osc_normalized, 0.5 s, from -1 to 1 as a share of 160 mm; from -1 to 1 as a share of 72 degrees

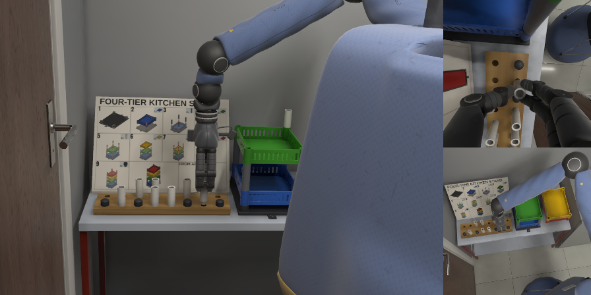R 710 34 87, -5 2 -100, -92 40 6, 7, tips 0 -15 175, 15 15 177, -15 15 177. Camera -477 667 641, 82 -47 -31, -48 -87 5

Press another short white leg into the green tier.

[-0.048, -0.096, 0.649, 0.002, -0.001, -0.001, 1.00, 0.000, 0.000, 0.000, 0.000, 0.000, 0.000, 0.000, 0.000, 0.000]
